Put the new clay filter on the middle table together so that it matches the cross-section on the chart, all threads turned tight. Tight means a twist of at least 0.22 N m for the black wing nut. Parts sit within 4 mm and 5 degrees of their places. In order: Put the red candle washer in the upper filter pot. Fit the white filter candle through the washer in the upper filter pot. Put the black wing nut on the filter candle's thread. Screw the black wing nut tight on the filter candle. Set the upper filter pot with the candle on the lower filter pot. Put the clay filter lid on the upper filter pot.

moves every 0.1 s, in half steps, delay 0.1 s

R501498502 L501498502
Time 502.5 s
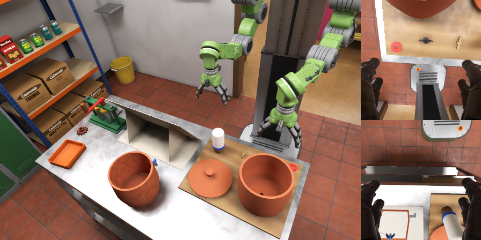C544 R514693477500600500587500450126t518426647i518574647m482574647r482426647e558658533 L573693406500600500413500550126t518574647i518426647m482426647r482574647e623645462

hold
hold
R503500501
hold
hold
L503500501
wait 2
R507498501501498502500 L506500504500502500500t500499500i500501500m500501500r500499500
R536496493506494515500t500506500i500494500m500494500r500506500 L529506516501514502500t500494500i500506500m500506500r500494500
R571496487510486528500t500512500i500489500m500489500r500511500e525494528 L558514527502528504500t500488500i500512500m500512500r500488500e521508517
R598496484512480538500t500511500i500489500m500489500r500511500e517494523 L579526536502536506500t500489500i500511500m500511500r500489500e558518549
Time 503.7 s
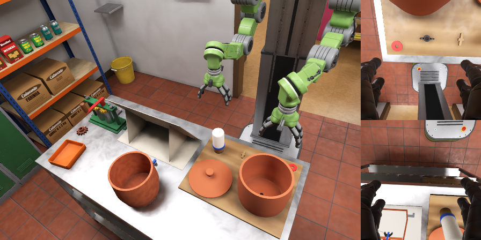C544 R518693476494600503588507453123t518430647i518569647m482569647r482430647e559658534 L576694407499600501417499555123t518570647i518431647m482431647r482569647e625645463

R604496483511472536500t500509499i500490499m500490499r500510499 L586538537502536506500t500491500i500511500m500511500r500489500
R598502479511458521500t500506500i500489500m500489500r500511500 L578558529501528502500t500494500i500511500m500511500r500489500
R583508475514446503500t500505500i500489500m500489500r500511500 L562572517499518498500t500495500i500511500m500511500r500489500
R552518475511440480500t500505500i500489500m500489500r500511500 L549586507t500495500i500511500m500511500r500489500
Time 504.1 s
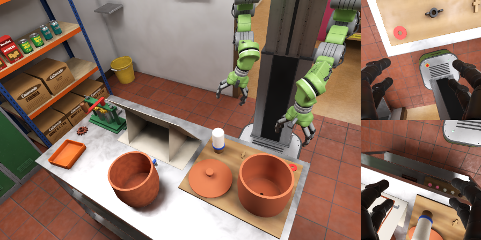C544 R537692472472596507593529477097t518442647i518555647m482555647r482445647e562657540 L592703414497600502431496572095t518557647i518446647m482446647r482554647e637650474

R525520476505440465500t500507500i500496500m500496500r500504500 L540588502498502496500t500493499i500511496m500511496r500489496
R505518482499450461500t500508500i500496500m500496500r500504500 L533578501498500496500t500492500i500511492m500511492r500489492
R502512488495462467500t500501500i500498500m500498500r500502500 L525558502497500497500t500491500i500507494m500507494r500493494
R501506497496478480500t500505500i500484499m500484499r500516499 L516532502t500491496i500505493m500505493r500495493
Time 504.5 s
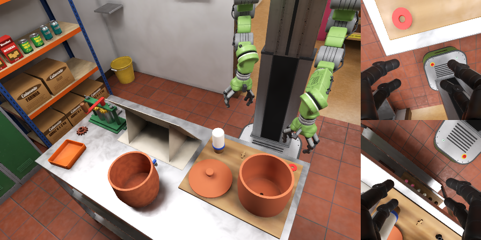C544 R543696467490600503599509514081t518451647i518548647m482547647r482453647e562658538 L600720414499600502433498574072t518548647i518460641m482460641r482540641e641656478

R503500501t500499500i500498500m500498500r500502500 Lt500491492
Rt500503500i500498500m500498500r500502500 Lt500494492
Rt500502500i500506500m500506500r500494500 Lt500496493
Rt500503500 Lt500497501i500506498m500506498r500494498
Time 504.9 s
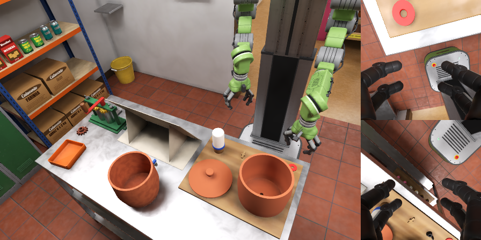C544 R543697467496600501598504521074t518452647i518542647m482542647r482458647e562658538 L601723414499600500433499574057t518538639i518464636m482464636r482536636e642658479

Lt500501502i500500499m500500499r500500499
Lt500499500i500501500m500501500r500499500
Lt500499497i500497501m500497501r500503501
hold
Lt500500498
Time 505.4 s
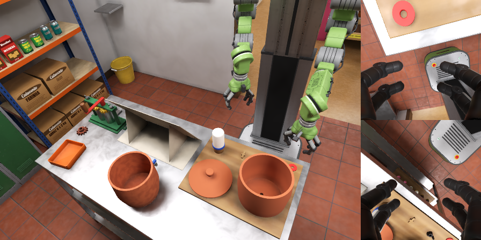C544 R543697467496600501598504520075t518454647i518545646m482545646r482455646e562658538 L601723414499600500433499574055t518535637i518465636m482465636r482535636e642658479

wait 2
R499494503 L501494502
R501480502e501482502 L501480502e500482500
R502464504e500466500 L501462502e500466500
R501450502e500454500 L501450502e500456500
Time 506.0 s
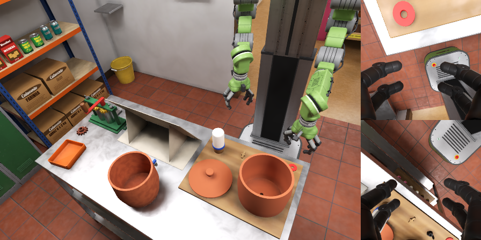C544 R543696467496600501598504520075t518454647i518545646m482545646r482455646e562657538 L601721414500600500433499574055t518536636i518464636m482464636r482536636e642657479

R501452502e500454500 L502452504e500456500
R501458502e500456500 L501458502e500456500
R501474502e500470500 L501474502e499466498
hold
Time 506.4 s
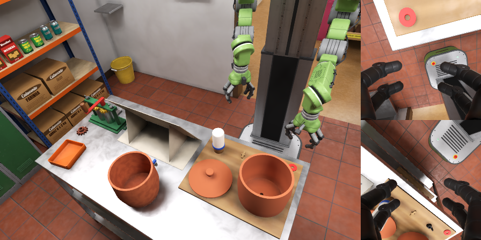C544 R543686467496600500598504520075t518454647i518545646m482545646r482455646e562648538 L601712414499600500433499574055t518536636i518464636m482464636r482536636e642648479

hold
hold
hold
hold
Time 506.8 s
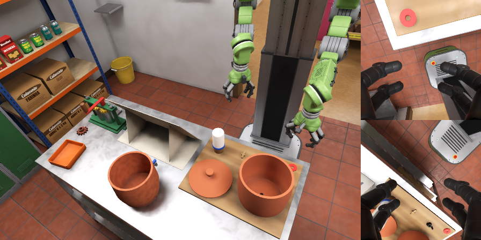C544 R543685467496600501598504520075t518454647i518545646m482545646r482455646e562646538 L601711414499600500433499574055t518536636i518464636m482464636r482536636e642646479

B502498503
B510491511
B520481523
B531472534
B539465543
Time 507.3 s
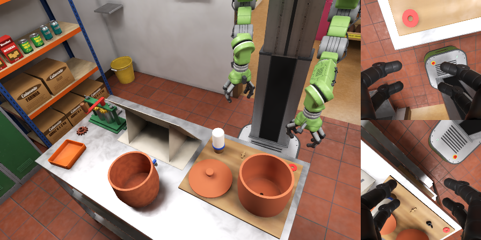C544 R542684464495600500597504523075t518454647i518545646m482545646r482455646e557646535 L601710413499600500430499572055t518536636i518464636m482464636r482536636e638646479

B546460550
B549457553
B548458553
B544461550
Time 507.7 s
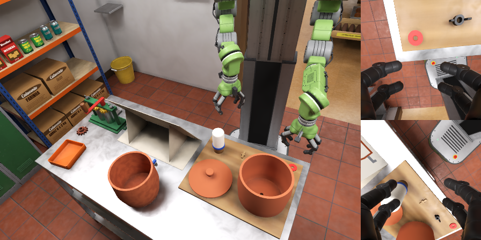C544 R527685446496600500593503536075t518454647i518545646m482545646r482455646e535646519 L593710403500600500421500562055t518536636i518464636m482464636r482536636e623646474

B539466544
B530473534
B519482522
B508492510
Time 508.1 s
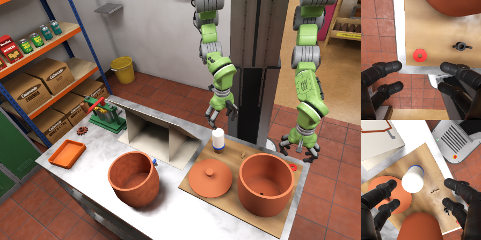C544 R518685428497600500588503548075t518454647i518545646m482545646r482455646e517646502 L589711394500600500414499551055t518536636i518464636m482464636r482536636e610646469

hold
hold
hold
hold
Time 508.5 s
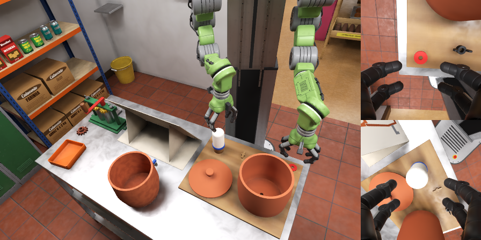C544 R518685426496600499587504549075t518454647i518545646m482545646r482455646e515646500 L589710393499600500413499550055t518536636i518464636m482464636r482536636e608646468

hold
hold
hold
hold
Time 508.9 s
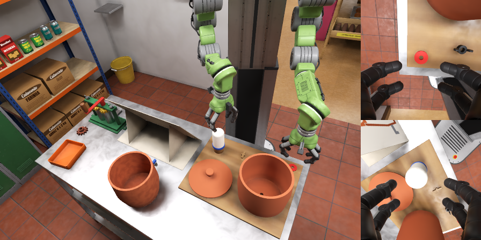C544 R518685425496600500587504549075t518454647i518545646m482545646r482455646e515646499 L589711393499600500413499550055t518536636i518464636m482464636r482536636e608646468

hold
hold
R490528501500500498500t500505500i500495500m500495500r500505500e500508504 L500534502t500495495i500505495m500505495r500495495e500500496
R480556500501500494500e501506506 L498570502e500522498
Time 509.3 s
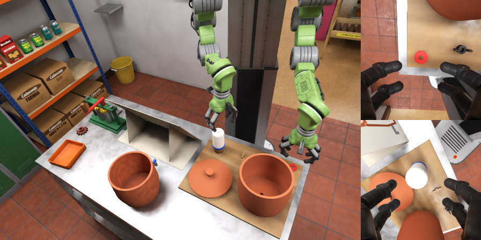C544 R518685426496600499587504549075t518454647i518545646m482545646r482455646e515646499 L589710393499600500413499550055t518536636i518464636m482464636r482536636e608646468

R482570502501500494500t500505500i500495500m500495500r500505500 L498590502i500504496m500504496r500496496
R488564501500500496500t500505500i500495500m500495500r500505500 L500588502i500503499m500503499r500497499
R494554503t500505500i500495500m500495500r500505500 L500570502i500504499m500504499r500496499
R498544504t500505500i500495500m500495500r500505500 L500550504498500500500t500499500i500505500m500505500r500495500
